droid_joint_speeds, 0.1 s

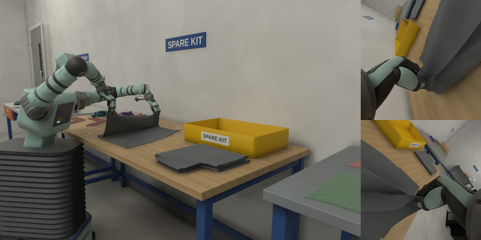R joints 143 44 -88 119 -130 128 -89, 447 -39 164, 2 -1 -100, 80 -61 2, 0, tips 13 32 104, 19 44 105, 3 45 104. L joints 82 87 -51 96 110 -67 2, 634 340 96, 17 19 -97, -74 68 0, 2, tips 15 -32 103, 18 -47 104, 4 -45 105. Torso joints 103. Base. Camera 928 -1445 349, -7 98 -16, 100 7 0

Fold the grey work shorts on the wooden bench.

[-0.10, 0.07, -0.09, 0.03, -0.07, -0.05, 0.06, 1.00, 0.000, 0.000, 0.000, 0.000, 0.000, 0.000, 0.000, 0.000, 0.000, 0.08, -0.20, -0.02, -0.24, 0.10, -0.11, -0.02, 1.00, 0.000, 0.000, 0.000, 0.000, 0.000, 0.000, 0.000, 0.000, 0.000, 0.000, 0.000, 0.000, 0.00]
